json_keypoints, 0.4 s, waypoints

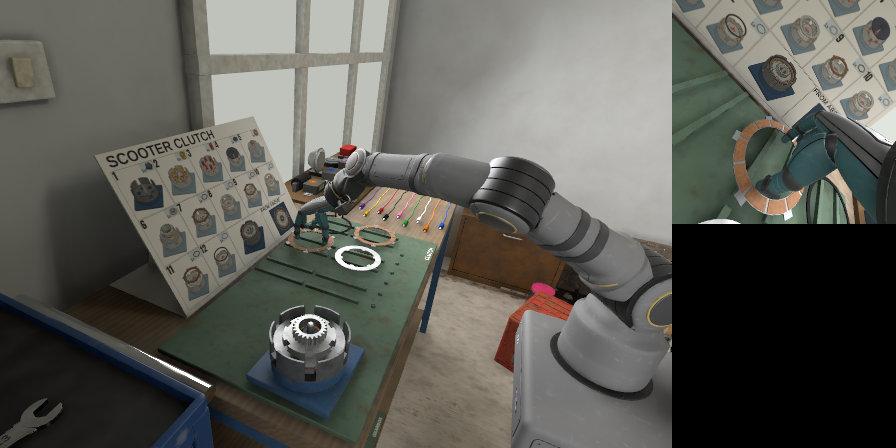R 646 -51 857, 0 0 -100, 100 2 0, 39, tips 13 4 106, 13 74 107, 5 37 60. Base. Camera 303 620 1279, 35 -82 -45, -90 -42 7
{"arm": {"points": [645.7, -51.5, 977.2, 616.6, -51.7, 857.2, 675.3, -50.5, 857.3], "thumb": [12.7, 4.2, 105.7], "index": [12.8, 74.2, 106.6], "middle": [5.1, 36.7, 59.7]}, "base": [0.0, 0.0, 0.000]}

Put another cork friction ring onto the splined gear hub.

{"arm": {"points": [601.0, 33.6, 1005.8, 568.2, 33.5, 885.7, 634.3, 34.7, 885.8], "thumb": [12.5, -0.8, 105.0], "index": [12.7, 79.8, 105.8], "middle": [5.1, 36.6, 61.1]}, "base": [0.0, 0.1, 0.000]}
